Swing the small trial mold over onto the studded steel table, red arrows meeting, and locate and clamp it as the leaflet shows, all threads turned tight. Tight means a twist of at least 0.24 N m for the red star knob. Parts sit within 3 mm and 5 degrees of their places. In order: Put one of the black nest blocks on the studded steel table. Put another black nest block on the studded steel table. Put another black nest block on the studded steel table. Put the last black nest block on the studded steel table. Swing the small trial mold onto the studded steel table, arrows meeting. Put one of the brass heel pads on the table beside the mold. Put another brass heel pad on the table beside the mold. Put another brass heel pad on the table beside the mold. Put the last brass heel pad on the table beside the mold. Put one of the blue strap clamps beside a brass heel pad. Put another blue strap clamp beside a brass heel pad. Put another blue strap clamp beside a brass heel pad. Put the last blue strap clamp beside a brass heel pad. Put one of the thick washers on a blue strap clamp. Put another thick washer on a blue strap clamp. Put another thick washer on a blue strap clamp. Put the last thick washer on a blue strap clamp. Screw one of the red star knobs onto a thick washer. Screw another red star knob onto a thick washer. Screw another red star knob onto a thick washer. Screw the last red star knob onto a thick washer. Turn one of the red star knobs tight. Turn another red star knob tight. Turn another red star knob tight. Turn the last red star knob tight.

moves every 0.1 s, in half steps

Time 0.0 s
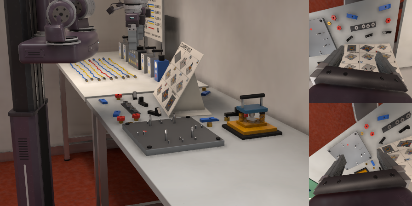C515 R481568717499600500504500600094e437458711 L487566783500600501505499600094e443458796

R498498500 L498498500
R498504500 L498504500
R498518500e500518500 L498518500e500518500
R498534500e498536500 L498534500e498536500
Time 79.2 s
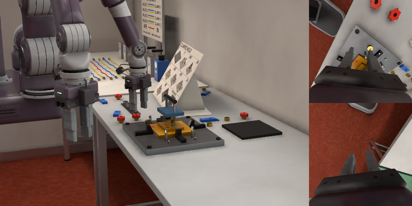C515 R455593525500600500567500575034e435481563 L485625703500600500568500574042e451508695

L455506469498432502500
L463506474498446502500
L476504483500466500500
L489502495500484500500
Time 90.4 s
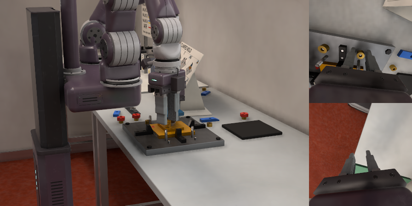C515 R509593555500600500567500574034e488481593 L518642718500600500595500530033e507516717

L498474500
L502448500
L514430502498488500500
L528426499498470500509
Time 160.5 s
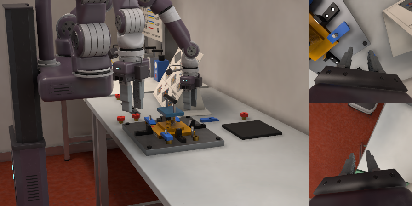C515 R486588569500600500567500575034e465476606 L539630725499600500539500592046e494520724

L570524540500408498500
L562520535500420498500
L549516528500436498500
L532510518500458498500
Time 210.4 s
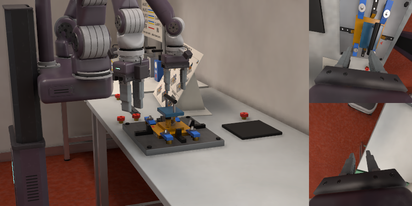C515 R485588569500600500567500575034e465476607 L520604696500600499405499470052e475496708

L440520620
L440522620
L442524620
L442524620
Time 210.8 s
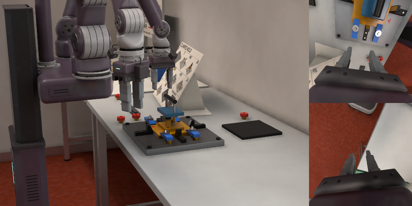C515 R485588569500600500567500575034e465476607 L509609721500600499405500469052e471493722

L440526620502498502500
L440526620
L442526620504498500500
L442526620
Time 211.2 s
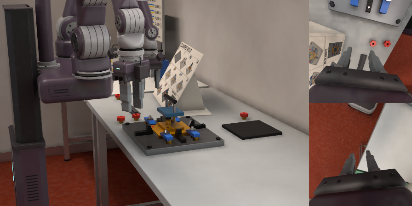C515 R485588569500600500567500575034e465476606 L497615746500600499405499468052e468495737

L442524618
L440526620
L442526620
L442526618
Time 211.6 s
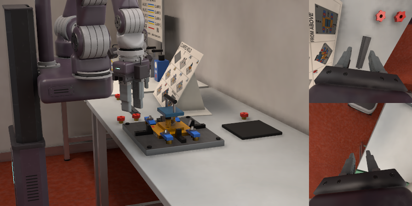C515 R485588569500600500567500575034e465476606 L484621774500600499405500468052e463499755

L440526618504498500500
L440526618
L442526618502498502500
L442526618
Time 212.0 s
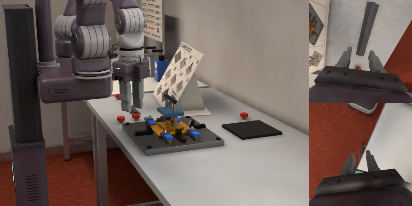C515 R485588569500600500567500575034e465476607 L472626799500600498406499466052e455507771

L442526618
L445524617
L447522611504498500500
L453520591
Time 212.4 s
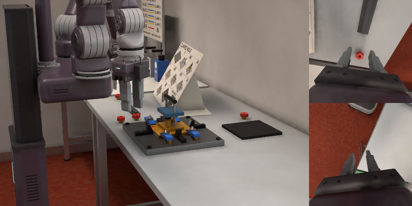C515 R485588569500600500567500575034e465476607 L462631820500600499406499466052e447517784

L464516568
L479508540
hold
hold
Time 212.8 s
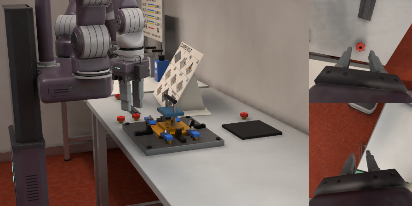C515 R485588569500600500567500575034e465476607 L457633830500600500406499465052e444522789

hold
hold
hold
L500516498500502500500
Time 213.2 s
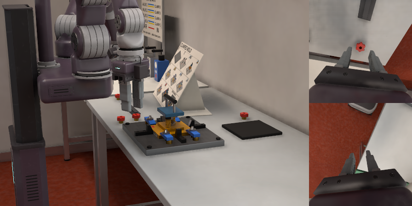C515 R485588569500600500567500575034e465476607 L457633830499600500406500465052e444522789

L500532496500504498500
L500536496
L500532496
L500524498
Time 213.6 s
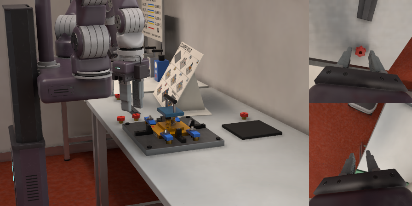C515 R485588569500600500567500575034e465476607 L458641829500600500406500467052e444527790

L500518498
hold
hold
L498498500500500500460
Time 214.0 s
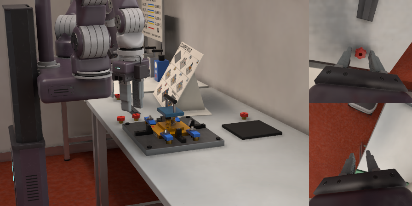C515 R485588569500600500567500575034e465476607 L458643829500600500406500467050e445529791

L498498498500500500460
L500498498500500500465
L500498500
hold
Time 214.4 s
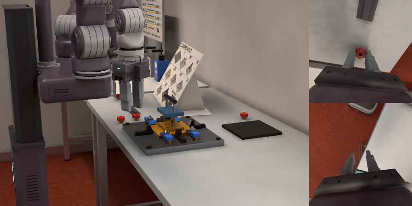C515 R485588569500600500567500575034e465476607 L458643829500600500406500467031e445529791

hold
hold
L500466498
L503434492
L516418468500494502500
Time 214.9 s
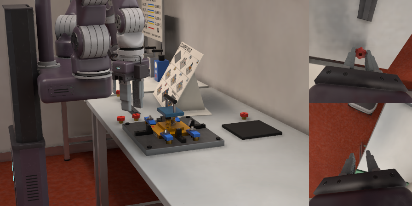C515 R485588569500600500567500575034e465476607 L458636829500600500406500467031e444524789

L529424439500488502500
L546444413500482500500
L556470392498478500500
L560482382498476500500
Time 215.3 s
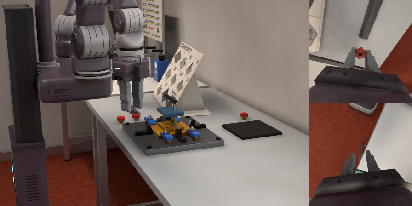C515 R485588569500600500567500575034e465476607 L467625812499600501410500456031e450509778

L559486384496476500500
L559486384496476500500
L559486384498476498500
L560486382498476498500
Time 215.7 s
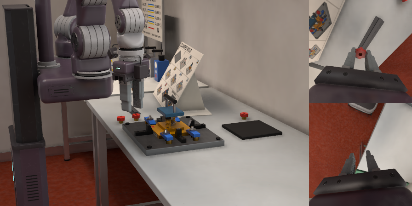C515 R485588569500600500567500575034e465476607 L478622791499600501418500442031e459503764

L560486382498476500500
L560486382496476500500
L560486382496476498500
L559486384496476498500
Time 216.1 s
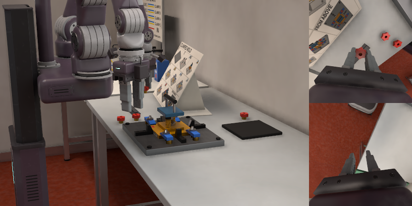C515 R485588569500600500567500575034e465476607 L493619763499600501431500427031e468499748

L559486384498476498500
L559486384498476500500
L559486384496476500500
L559486384496476500500
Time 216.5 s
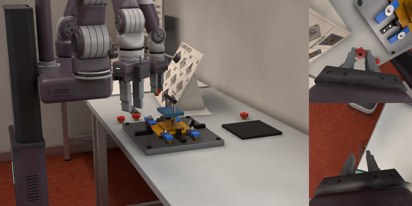C515 R485588569500600500567500575034e465476607 L506617738499600501445501416031e474498732

L561488384496476498500
L559494388496478498500
L554502397496480500500
L537524426498486500500
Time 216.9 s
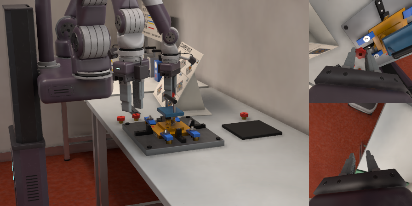C515 R485588569500600500567500575034e465476607 L518615715499600501460500409031e479501718

L519540460498492498500
L506530485498496498500
L500512496
hold
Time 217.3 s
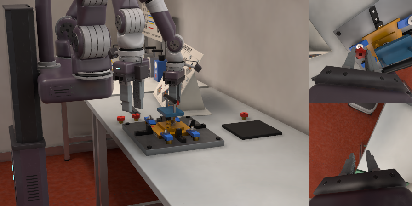C515 R485588569500600500567500575034e465476607 L521621709499600500463500407031e483507714

hold
hold
L498502502
L498508504
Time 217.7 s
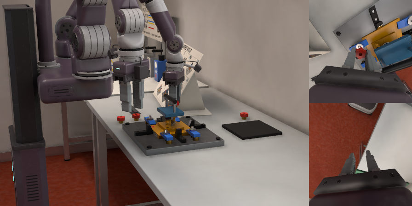C515 R485588569500600500567500575034e465476607 L521622709499600500463500407031e483507714

L495510506
L495510506
L498510504
L498510504
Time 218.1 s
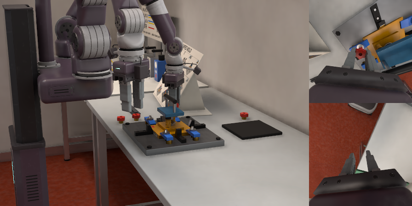C515 R485588569500600500567500575034e465476607 L521624710499600500463500407031e484509715

L498508504
L498508504
L498508502
L498508502
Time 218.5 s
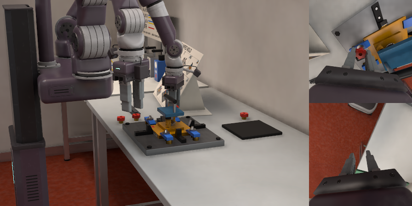C515 R485588569500600500567500575034e465476607 L521626710499600500463500407031e485510715

L498508502
L498506502
L498506502
L498506502
